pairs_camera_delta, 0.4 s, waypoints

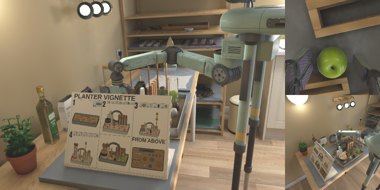R -130 73 1393, 7 93 37, 47 -35 81, 72. Base. Camera 625, -7 -93 -37

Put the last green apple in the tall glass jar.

position x=+0 y=+0 z=-1 rotation rx=+0.0 ry=+0.0 rz=+0.0 grip=-37 | base forward=+0 left=+0 turn_left=+0.0
